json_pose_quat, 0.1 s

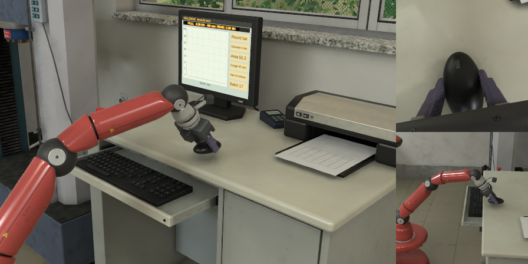R 750 -111 840, 62 0 -78, 0 -100 0, 51. Camera -268 -1056 1355, 68 66 -32, 70 -71 2
{"arm": {"position": [0.750, -0.111, 0.840], "rotation": [0.001, -0.944, 0.001, -0.330], "gripper": 0.051}}

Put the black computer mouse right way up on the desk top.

{"arm": {"position": [0.767, -0.110, 0.832], "rotation": [0.001, -0.943, 0.000, -0.333], "gripper": 0.041}}
